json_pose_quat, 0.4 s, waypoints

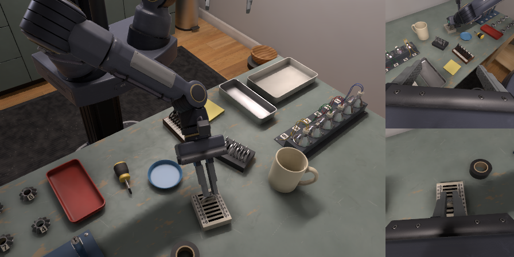R 668 -201 67, 68 -36 -64, -47 -88 0, 11. L 370 200 283, 51 -67 -54, -81 -59 -2, 110. Camera 873 -530 666, -44 54 -72, 73 68 5
{"right": {"position": [0.668, -0.201, 0.067], "rotation": [0.101, 0.880, -0.218, 0.410], "gripper": 0.011}, "left": {"position": [0.370, 0.200, 0.283], "rotation": [0.208, 0.781, -0.401, 0.432], "gripper": 0.110}}

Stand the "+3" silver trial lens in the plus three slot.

{"right": {"position": [0.668, -0.202, 0.064], "gripper": 0.026}, "left": {"rotation": [0.207, 0.780, -0.401, 0.433]}}
